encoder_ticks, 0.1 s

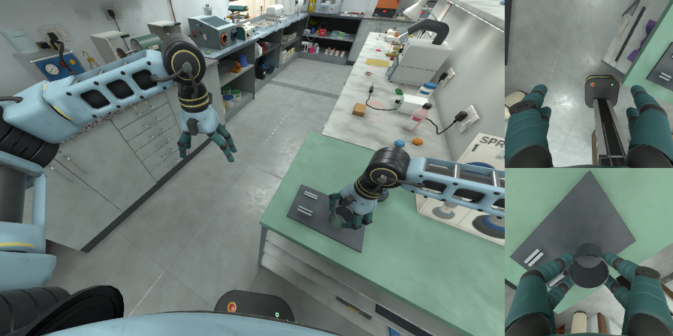R joints 108 64 -121 123 -91 73 29, 394 -243 90, 0 1 -100, -89 -46 0, 40, tips 19 -28 131, 19 28 131, -19 28 131, -19 -28 131. L joints 100 46 -83 105 -79 102 -30, 450 169 257, 0 0 -100, 0 -100 0, 112, tips 19 66 131, 19 -66 131, -19 -66 131, -19 66 131. Torso joints 731. Base. Camera 131 9 578, 65 8 -76, 12 -99 0
3276,2780,671,3448,1007,2880,2380,40,19,-28,131,19,28,131,-19,28,131,-19,-28,131,3189,2570,1105,3239,1146,3209,1712,112,19,66,131,19,-66,131,-19,-66,131,-19,66,131,731,0,0,2048

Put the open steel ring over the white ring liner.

3313,2800,688,3348,1068,2928,2251,25,19,-23,130,19,20,129,-19,20,129,-19,-20,129,3189,2570,1105,3238,1147,3210,1711,112,19,66,131,19,-66,131,-19,-66,131,-19,66,131,730,0,0,2048
